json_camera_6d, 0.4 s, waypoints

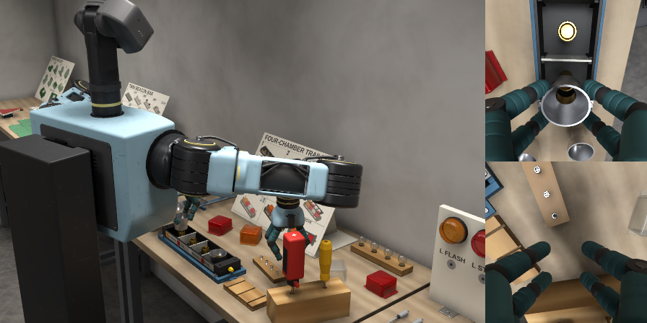R 116 236 1456, 0 95 33, 99 -4 11, 30, tips 18 -23 131, 19 23 131, -19 23 131, -19 -24 131. L -191 169 1709, 0 94 33, -80 20 -57, 31, tips 19 23 130, 19 -24 130, -19 -24 131, -19 24 131. Base. Camera 1666, -1 -94 -33
{"right": {"position": [0.116, 0.236, 1.456], "rotation": [-0.116, -0.324, 0.939, 0.993, -0.042, 0.108], "gripper": 0.030, "thumb": [0.018, -0.023, 0.131], "index": [0.019, 0.023, 0.131], "middle": [-0.019, 0.023, 0.131], "ring": [-0.019, -0.024, 0.131]}, "left": {"position": [-0.191, 0.169, 1.709], "rotation": [0.602, 0.265, -0.753, -0.798, 0.196, -0.569], "gripper": 0.031, "thumb": [0.019, 0.023, 0.130], "index": [0.019, -0.024, 0.130], "middle": [-0.019, -0.024, 0.131], "ring": [-0.019, 0.024, 0.131]}, "base": [0.000, 0.000, 0.000]}

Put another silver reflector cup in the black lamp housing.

{"right": {"position": [0.115, 0.236, 1.456], "rotation": [-0.116, -0.324, 0.939, 0.993, -0.043, 0.108], "gripper": 0.031, "thumb": [0.018, -0.023, 0.131], "index": [0.019, 0.024, 0.131], "middle": [-0.019, 0.023, 0.131], "ring": [-0.019, -0.024, 0.131]}, "left": {"position": [-0.189, 0.172, 1.708], "rotation": [0.591, 0.262, -0.763, -0.807, 0.199, -0.556], "gripper": 0.016, "thumb": [0.019, 0.014, 0.128], "index": [0.019, -0.010, 0.126], "middle": [-0.019, -0.009, 0.126], "ring": [-0.019, 0.008, 0.126]}, "base": [0.000, 0.000, 0.000]}
